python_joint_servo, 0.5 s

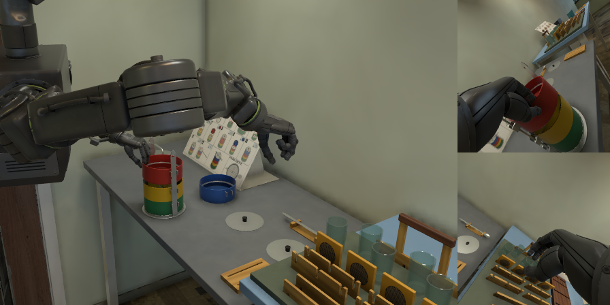R joints 120 49 -120 120 54 -52 76, 544 -141 421, 20 4 -98, 96 21 21, 19, tips 13 24 105, 20 55 106, 6 55 106, -8 33 56, -18 33 50. L joints -35 28 45 101 94 -64 -71, 308 463 166, 31 -15 -94, -84 42 -34, 0, tips 13 -35 104, 18 -45 105, 3 -41 105, -11 -41 102, -23 -50 91. Torso joints 886. Base. Camera 192 -1036 820, 24 89 -38, 97 -26 2
right.servo_j([2.089, 0.853, -2.091, 2.099, 0.946, -0.913, 1.324])
right.gripper.move(0.019)
right.move_thumb(0.013, 0.024, 0.105)
right.move_index(0.020, 0.055, 0.106)
right.move_middle(0.006, 0.055, 0.106)
right.move_ring(-0.008, 0.033, 0.056)
right.move_little(-0.018, 0.033, 0.050)
left.servo_j([-0.605, 0.485, 0.781, 1.766, 1.649, -1.113, -1.239])
left.gripper.move(0.000)
left.move_thumb(0.013, -0.035, 0.104)
left.move_index(0.018, -0.045, 0.105)
left.move_middle(0.003, -0.041, 0.105)
left.move_ring(-0.011, -0.041, 0.102)
left.move_little(-0.023, -0.050, 0.091)
torso.move(0.886)
base.move(0.000, 0.000, 0.000)

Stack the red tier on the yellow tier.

right.gripper.move(0.018)
left.servo_j([-0.590, 0.451, 0.775, 1.736, 1.657, -1.098, -1.327])
left.move_thumb(0.011, -0.065, 0.086)
left.move_index(0.015, -0.022, 0.092)
left.move_middle(0.004, -0.031, 0.099)
left.move_ring(-0.010, -0.037, 0.101)
left.move_little(-0.022, -0.051, 0.091)
